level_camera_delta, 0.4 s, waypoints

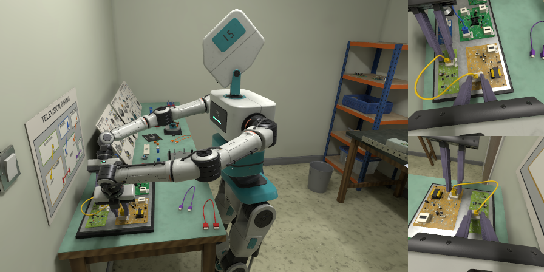R -395 649 906, 10 74 -66, -99 0 -15, 26. L -298 651 831, -6 88 47, 99 -2 16, 26. Base. Camera 1565, 1 37 93, 100 -2 0

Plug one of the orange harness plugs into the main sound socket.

R490406569500500500500 L505422460500500500500 B500500500
